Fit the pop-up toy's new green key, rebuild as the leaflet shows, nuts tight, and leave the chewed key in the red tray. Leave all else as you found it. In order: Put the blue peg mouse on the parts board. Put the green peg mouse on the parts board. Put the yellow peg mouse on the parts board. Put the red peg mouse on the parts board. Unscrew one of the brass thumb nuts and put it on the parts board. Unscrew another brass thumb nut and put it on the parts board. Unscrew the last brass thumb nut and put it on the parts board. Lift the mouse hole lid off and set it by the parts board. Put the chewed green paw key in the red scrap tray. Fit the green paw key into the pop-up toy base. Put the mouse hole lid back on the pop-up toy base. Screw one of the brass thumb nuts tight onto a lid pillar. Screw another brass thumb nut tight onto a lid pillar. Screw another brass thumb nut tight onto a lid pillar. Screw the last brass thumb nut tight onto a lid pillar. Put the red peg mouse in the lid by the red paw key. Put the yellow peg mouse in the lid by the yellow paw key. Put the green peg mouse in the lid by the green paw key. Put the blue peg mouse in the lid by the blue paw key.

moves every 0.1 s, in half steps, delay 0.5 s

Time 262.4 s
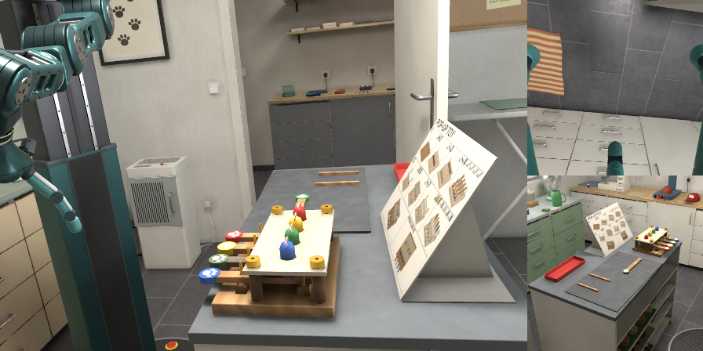C516 R400559398500600500584500445148t500416653i573542653m427542653e405492453

hold
R518502500500488500500
R547506500500472500500
R574512502500458500500
R588512501500450500500
R592512502500446500500
R593512505500444500500
R590514508500444500500
R589514513498444499500
R589514515498444499500
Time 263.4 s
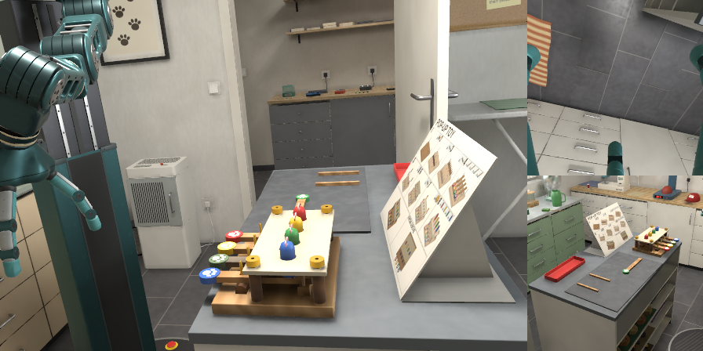C516 R410560398500600500594500465148t500416653i573542653m427542653e411497455

R589514518498442499500
R588514520500442500500
R587514524500442500500
R587514527498440499500
R586514528498440499500
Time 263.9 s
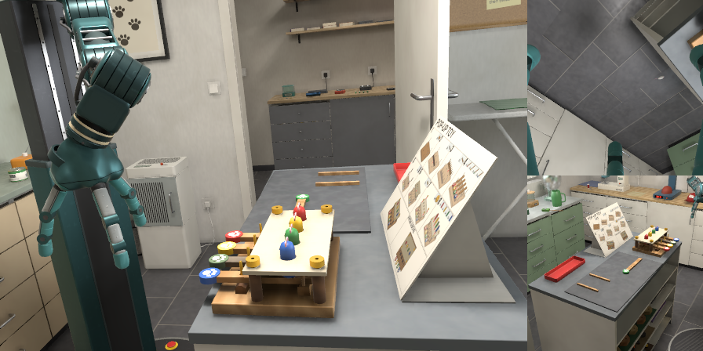C516 R434564400500600500599500515148t500416653i573542653m427542653e424503462

R585514530500442500500
R585514533500442500500
R584514534500440497500
R582514536500440497500
R581514540498440499500
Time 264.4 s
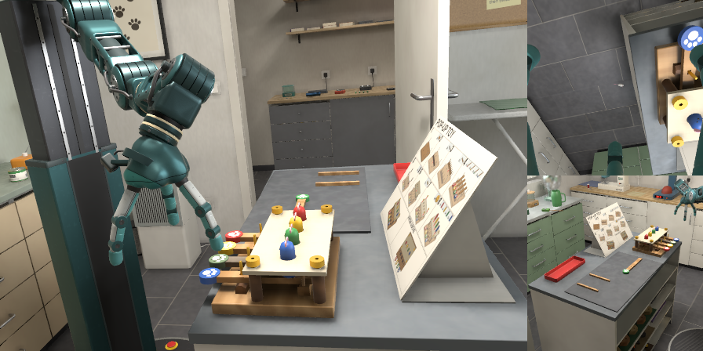C516 R458567406500600500577500564148t500416653i573542653m427542653e434511471

R579514546500442500500
R576516549501442498500
R575514551500442497500
R569514551498444499500t500506500i495497500m505497500
R562512547500450500500t500512500i490494500m510494500
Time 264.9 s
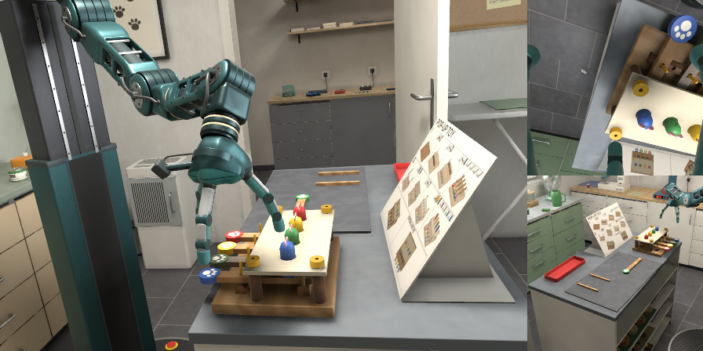C516 R480571415500600500532500595148t500416653i573542653m427542653e441516480

R544506532501466498500t500511500i490494500m510494500
R520502514500484497500t500509500i491495500m509495500
R503502503t500506500i491495500m509495500
Rt500505500i491495500m509495500
Rt500505500i491495500m509495500
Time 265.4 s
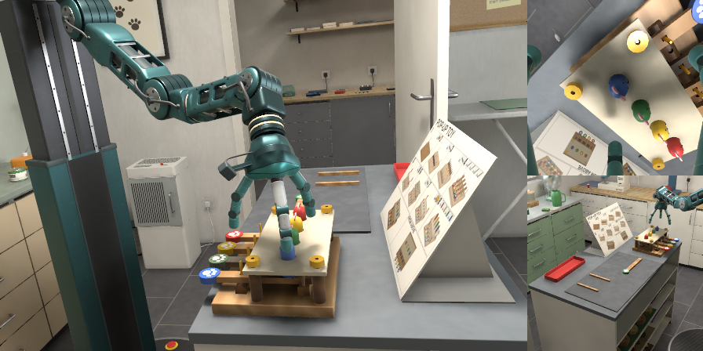C516 R499575428499600500480500598145t500419653i570540653m430540653e446520488

R500500500t500507500i491495500m509495500
Rt500508500i490495500m510494500
Rt500508500i490494500m510494500
Rt500508500i490494500m510494500
Rt500508500i490494500m510494500
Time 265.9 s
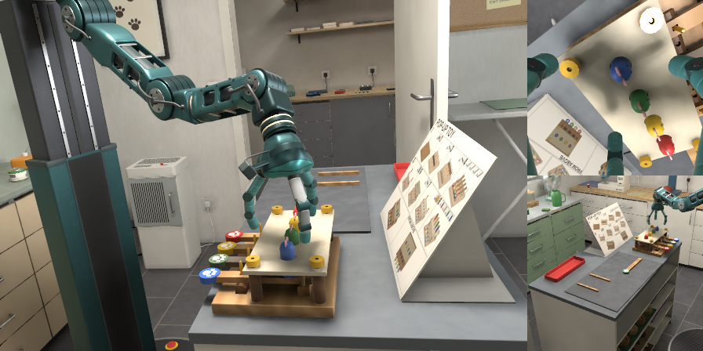C516 R503575431500600499469501595112t500433653i555532653m445532653e447521490

Rt500508500i490494500m510494500
Rt500508500i489494500m511494500
Rt500512500i489494500m511494500
Rt500512500i495497500m505497500
Rt500513500i495497500m505497500
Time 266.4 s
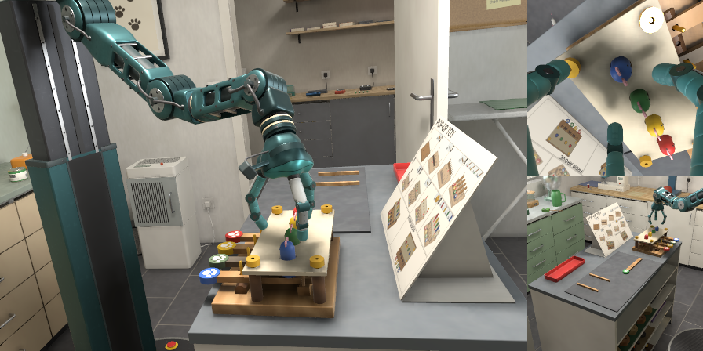C516 R503576431500600500469501595083t500445653i541524653m459524653e447521490

Rt500509499i498499499m502499499
Rt500509497i486492495m514492495
Rt500502500i499499500m501499500
R495512503t500503499i496498499m504498499
R486530507502500501500t500515495i486492493m514492493
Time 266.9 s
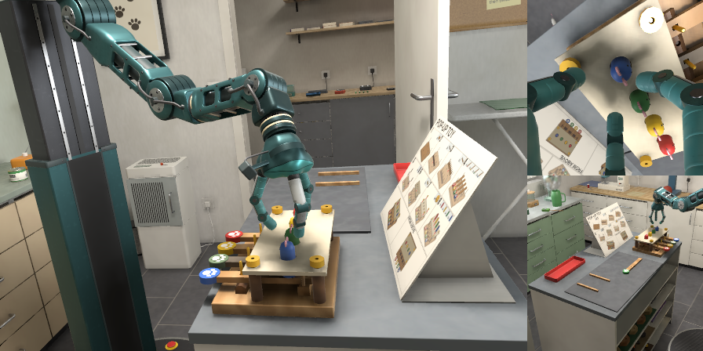C516 R503576431500600500469501595052t500460653i528516653m472516653e447521490

R486550507t500502501i504502501m496502501
R495560503t500498502
R500552500
R501532498t500499501i502501502m498501502
R500514500t500507500i494496500m506496500
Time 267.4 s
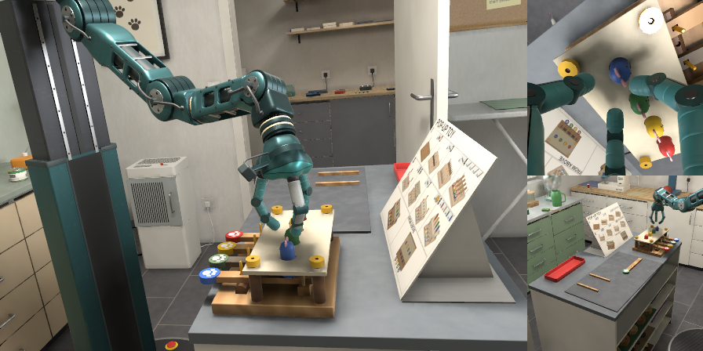C516 R503577431500600500469500595036t500470651i521512651m479512651e447521491

Rt500512500i490494500m510494500
Rt500504499i496497498m504497498
Rt500507497i491495496m509495496
Rt500510495i488493493m512493494
Rt500510496i489493495m511494495
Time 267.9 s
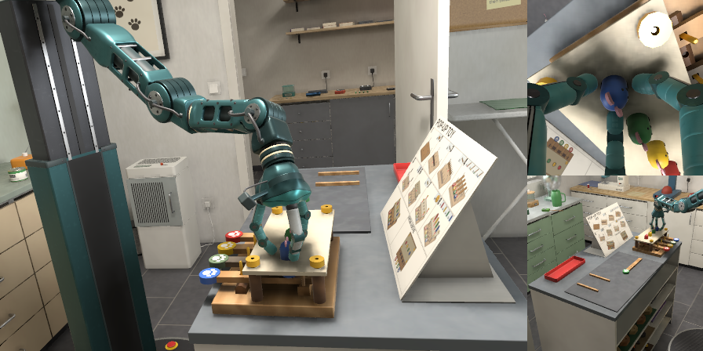C516 R501588432500600500469499595040t500471652i524514652m476514652e446522491

Rt500508497i490494496m509495496
R500500500t500506498i493496497m506497497
hold
R500498500
R500468500
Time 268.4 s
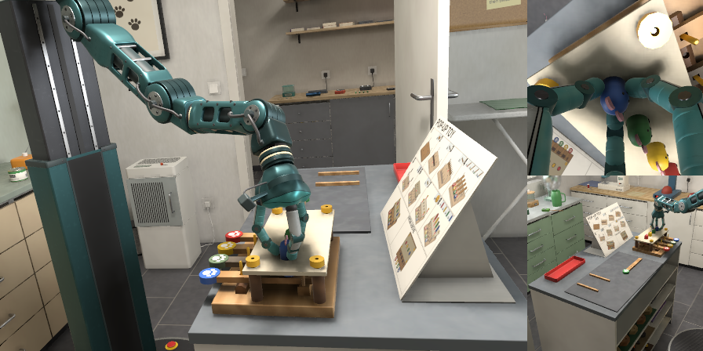C516 R501589432500600500469500595023t500479652i517510651m484509651e446522491

R500426500
R500394506
R498384514t500507497i492494496m508495497
R497402544t500508496i490494495m509494496
R491430579502502501500t500509496i489493495
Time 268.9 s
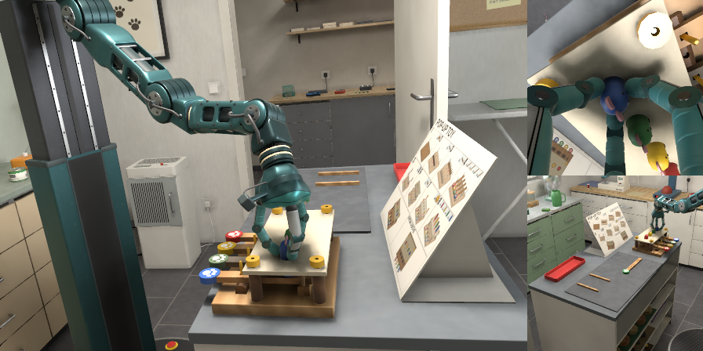C516 R501589432500600500469500595023t500479652i517510652m483510651e446522491

R488464607502504501500i490493495m510494495
R487488620502506501500i490493495
R487508623i490493495
R487520623502504501500
R487528620502504501500
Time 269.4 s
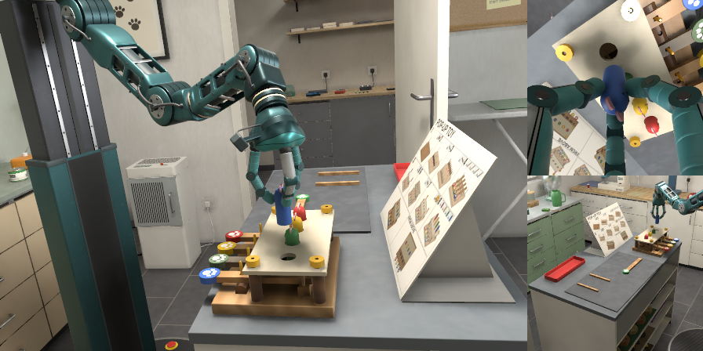C516 R501563438500600500469500595023t500479652i517510652m483510652e446524493

R489534619502506501500
R490540617
R488546616502504501500
R487552612502504501500t500507497i491494496m508495496
R488558607502504501500t500506498i494495497m506496497
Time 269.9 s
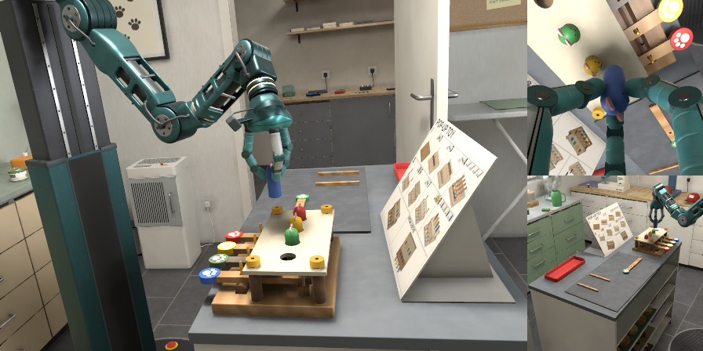C516 R498563469501600500473501596023t500480652i517510652m484510651e442537510

R490566599502504501500i494495497m506496497
R491578592502504501500i494495497
R493588570t500507497i493494496m507495497
R495596543i493494496m506496497
R499584520i492494496m507495497
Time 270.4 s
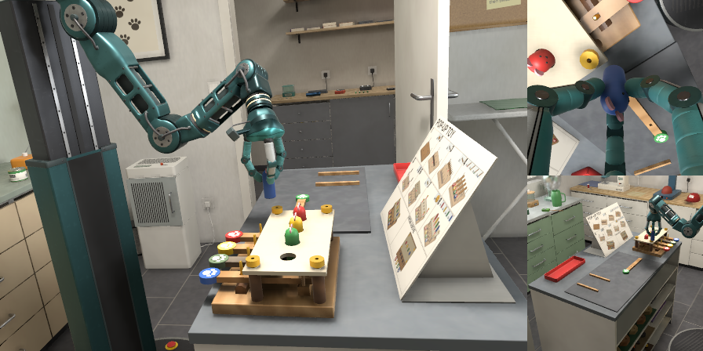C516 R494574499501600500477500597023t500479652i517510652m483510652e434546526

R499562507t500508496i491493495m509494495
R500534500t500509496i490492495m509494495
R498514499i490492495m509494495
Ri490492495m509494496
Ri490492495m509494496
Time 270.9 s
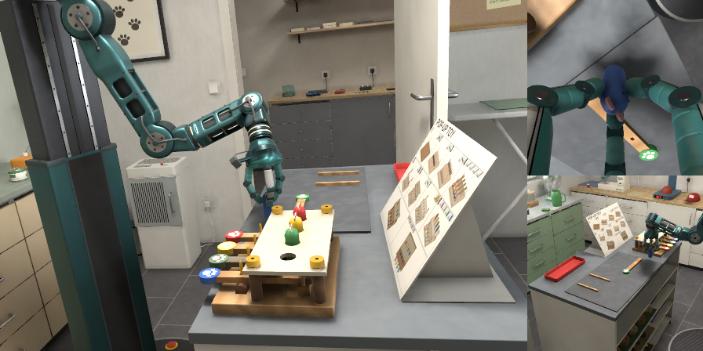C516 R493596517500600500479500598023t500479652i517510652m483510652e425551535

Rt500508497i491493496m508494497
Rt500504499i496497499m504497499
R500504500500502500500t500499500i500500501m500500499
Rt500499500i501500500m499501500
Rt500498500i501501500m498501500
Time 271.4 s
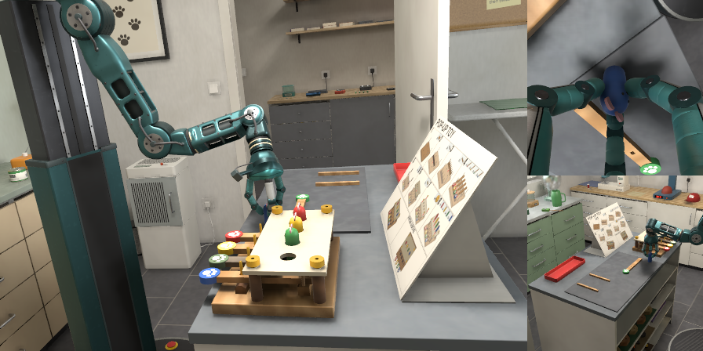C516 R493602518500600500479500598023t500479652i517510651m484509651e423552535

Rt500498500i502501499m498501500
Rt500496500i503502500m497502500
R498468499t500495500i506503500m494503500
R498422499m494503501
R504394483t500497500
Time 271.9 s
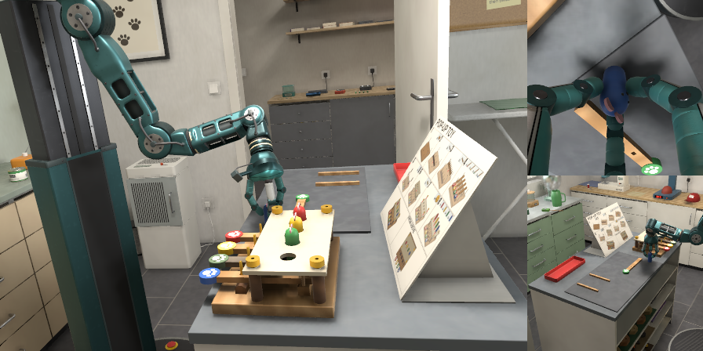C516 R493603518501600500480500598026t500478652i518511652m483510651e423552535

R508392460502498501500
R512418427500496503500
R519456398499494502500m499501500
R521484376499494502500
R522494372500494500500i501500500
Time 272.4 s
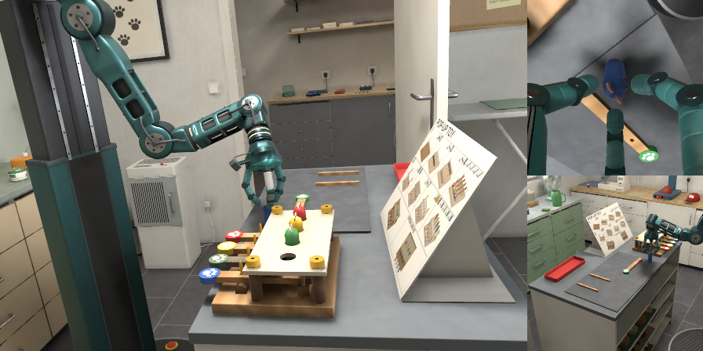C516 R493592517501600500480500598038t500472652i524514652m477513652e424551535

R521498373500494500500
R521500373498494499500
R522500375498494499500
R524500373498494499500
R523500378498494499500
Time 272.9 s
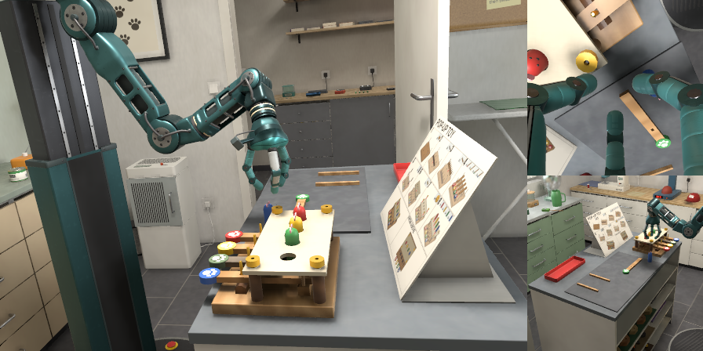C516 R497578493499600501476499597041t500471652i525514652m475515652e433547527

R519502385
R513500419497496497500
R507500467
R503500497
hold
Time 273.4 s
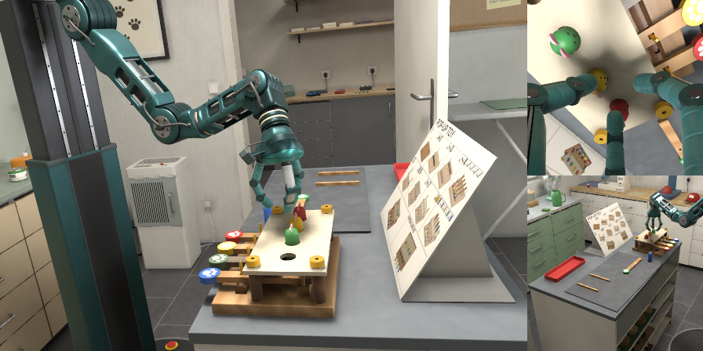C516 R502578460499600501471499596042t500471652i525515652m475515652e441538510

hold
hold
R501502498
R503502500
hold
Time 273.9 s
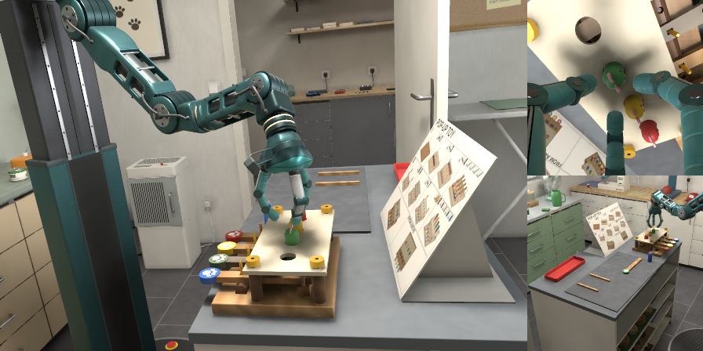C516 R504578447500600500469500595042t500471652i525515652m475515652e445530500

hold
hold
hold
R498528499
R498552499
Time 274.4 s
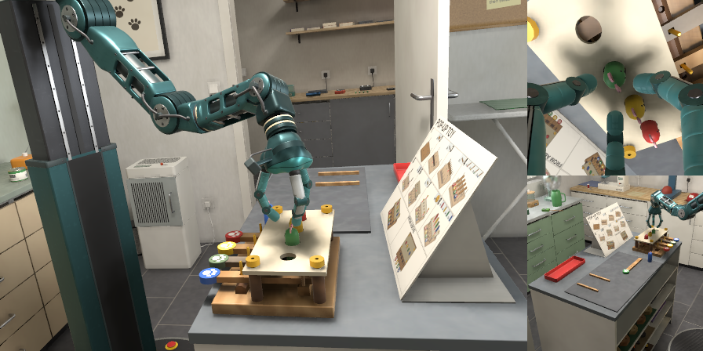C516 R505578447500600500469500595042t500471652i525515652m475515652e445530500

R497550500
R500528500501500498500
R500520500
R500518500t500502500i498499500m502499500
Rt500508500i493496500m507496500
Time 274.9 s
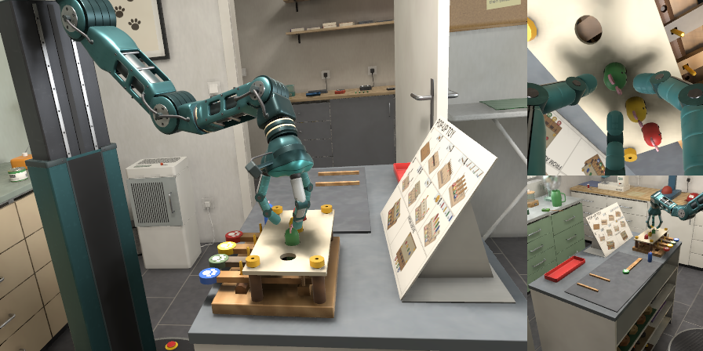C516 R504582447500600500469500595042t500471652i525515652m475515652e445530500

R500502500500502500500t500511500i490494500m510494500
Rt500503500i498499500m502499500
R502500501500500500500t500504499i494497498m506497498
Rt500507497i491495496m509495496
Rt500510496i487492494m513493494
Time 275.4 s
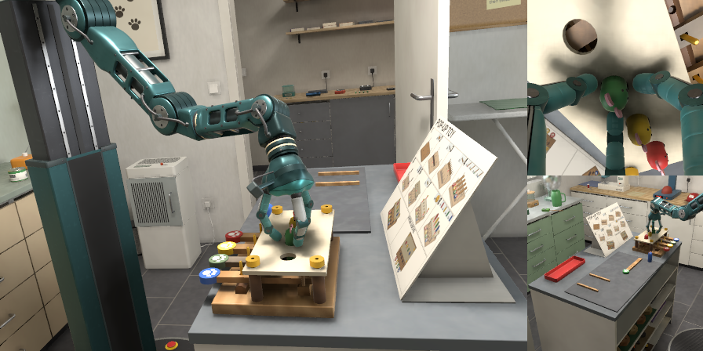C516 R504589447500600501469499595040t500472652i525514652m475514652e444531500

R500500500m511494495
Rt500506498i493496497m506496498
Rm506496497
hold
hold
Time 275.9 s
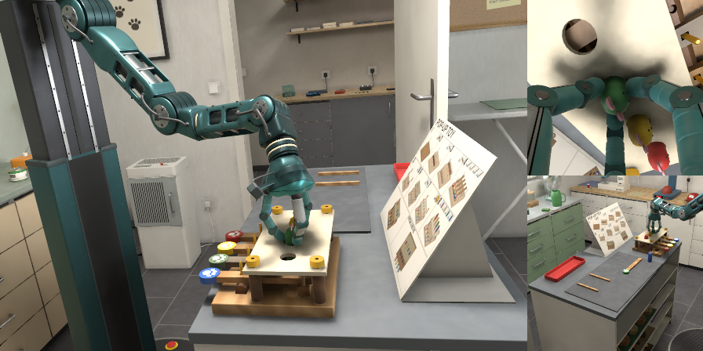C516 R505589447500600501469500595024t500479652i518510652m483510651e445531500

R497498500
hold
hold
hold
R500458500
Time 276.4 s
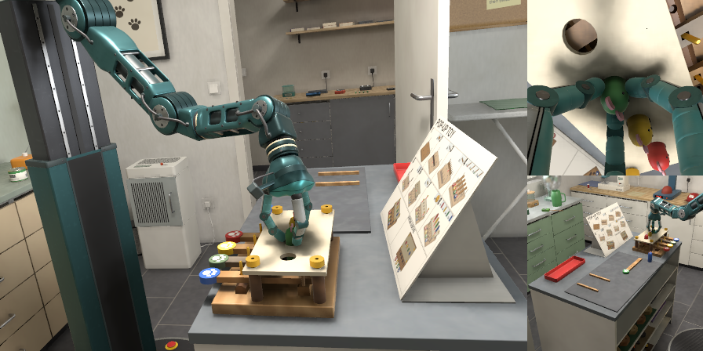C516 R505589447500600500469500595023t500479652i518510652m483510652e445531500

R502416501
R503390505500498500500
R504388514t500507497i492494496m507495497
R511392533500492500500t500508496i490494495m509495496
R520404557502488501500t500509496i489493495m510494495
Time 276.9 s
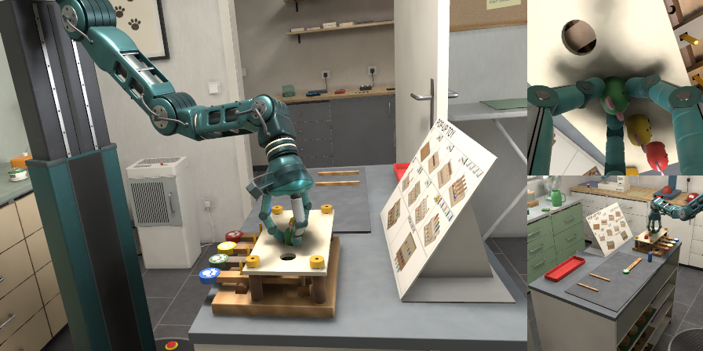C516 R504589447500600501469499595023t500479652i518510652m483510651e444531501

R526420580500484503500i489493495
R529436593500482503500i489493495m510494495
R532454601502480501500
R536466606502480501500
R536484609502480501500t500507497i491494496m508495496
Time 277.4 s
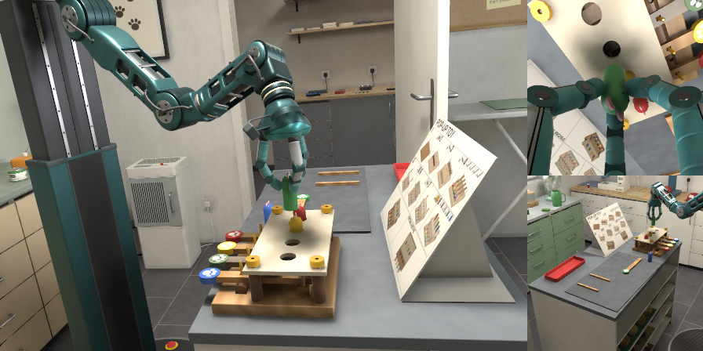C516 R506561451501600500465500594023t500480652i517510652m483510651e447528500

R536498609503478500500t500506498i493495497m507496497
R535512611503478500500i493495497m506496498
R536520609500478500500i493495496m506496497
R534530608500480500500i493495496m506496497
R534538605502480501500
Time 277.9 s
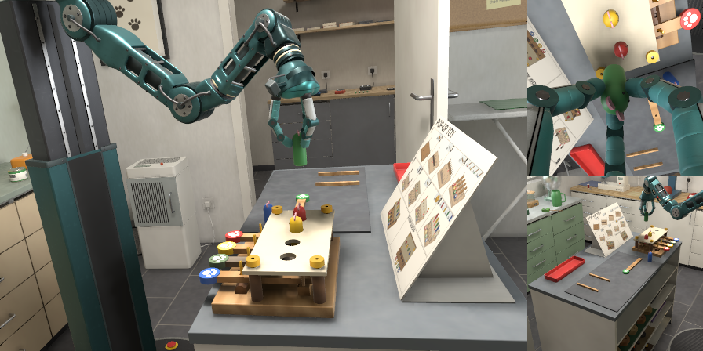C516 R514547477500600500450500587023t500480652i517510652m483510651e454527510

R532546601503480500500
R532554598501480498500
R529564593501482498500t500507497i492494496m507495496
R527572586501484498500i493494497m507495497
R525580582501484498500t500508496i492494496m508494496
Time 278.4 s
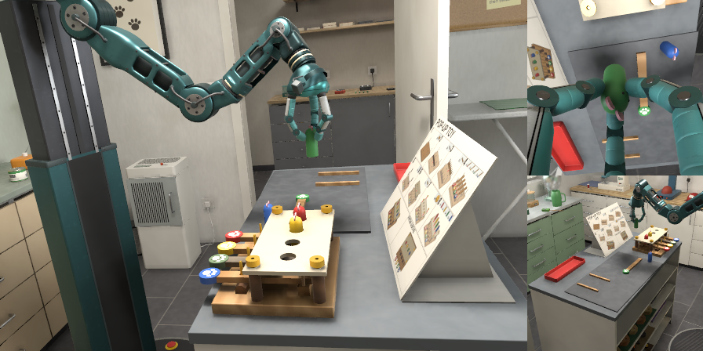C516 R524552505499600500434499576023t500480652i518510652m483510652e456528525

R525584576501484498500t500509496i491493495m509494495
R523590566501486498500i490493495m510493495
R520596557501490498500i490493495m510493495
R513598540501494498500i490493495m510493495
R508592525501496498500i490493495m509493495
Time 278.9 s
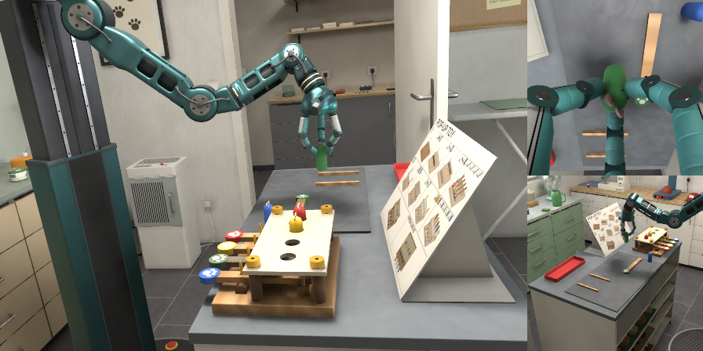C516 R531568530499600501423499564023t500480652i517510652m483510652e456530537

R504572511i490493495m509493495
R502550501i491493495m509493495
R503524497500500497500i491493495m509493495
Rt500507497i492494496m507494496
Rt500509497i491493496m509493496
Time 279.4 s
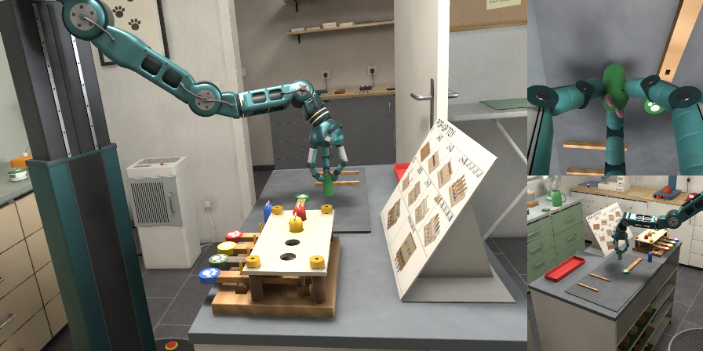C516 R536593545498600501417498556023t500480652i517510651m483510651e457528544

Rt500509496i491493495m509493495
Rt500507497i493495497m507495497
Rt500502499i498498499m502498499
Rt500499500i501500500m499500500
Rt500498500i501501500m499501500
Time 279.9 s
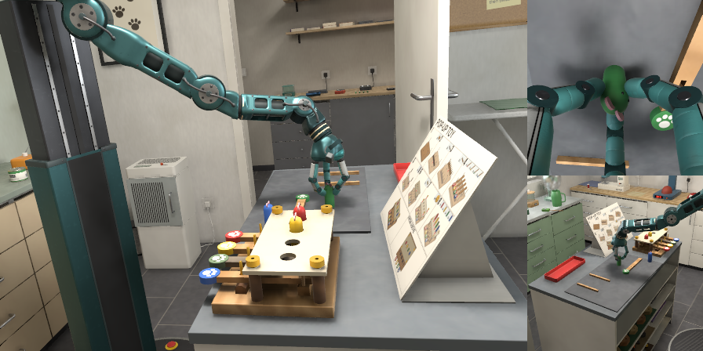C516 R537602546499600502416499555022t500480652i517510651m483510651e460524545

Rt500498500i502501500m498501500
Rt500498500i502501500m498501500
R500494500t500494500i505503500m494503500
R500460500i505503500
R500420497500502500500i505503501m495503501
R493398484500504500500
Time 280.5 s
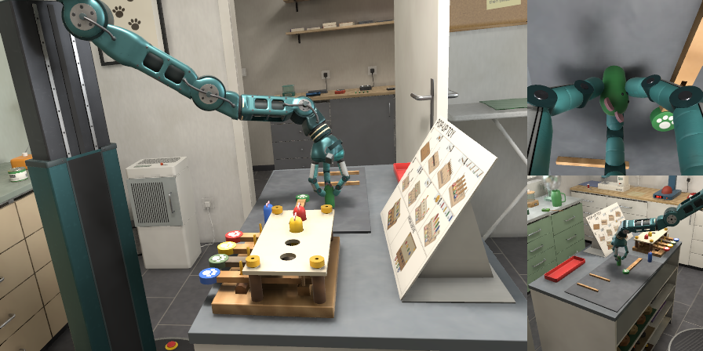C516 R537602546499600502416499555025t500479652i518510652m482510652e460525545

R486400464499508502500
R476426432499514502500t500499500
R470456406500520503500
R464482391500524503500
R461494385499526502500
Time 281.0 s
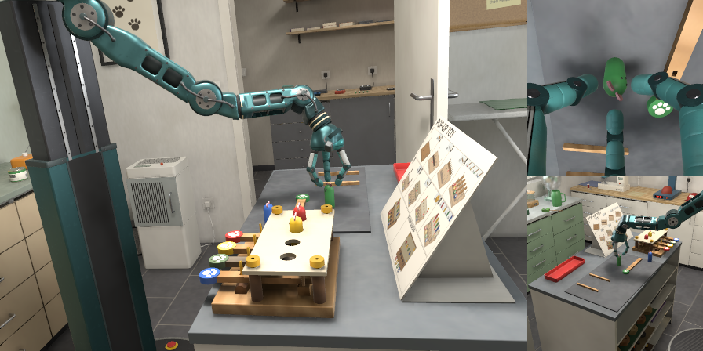C516 R537591545500600502417499556039t500472652i524514652m476514652e457528545

R459500387499526502500
R461500388499526502500
R462500390500526500500
R461502388498526499500
R461502388497526500500
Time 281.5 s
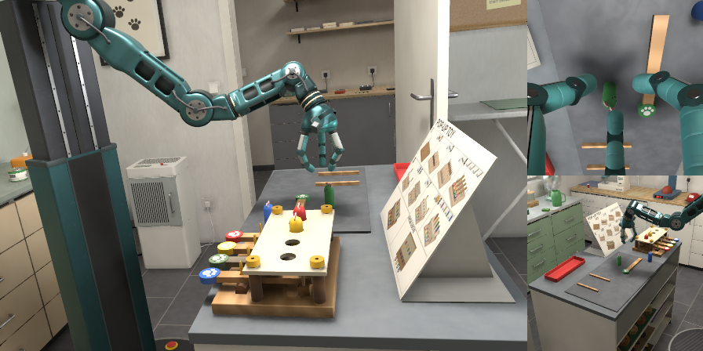C516 R529578524500600501427499568041t500471652i525514652m475514652e453533537

R461500388499526502500
R461500388499526502500
R463500390499524502500
R464500394498524499500
R468500408498520499500
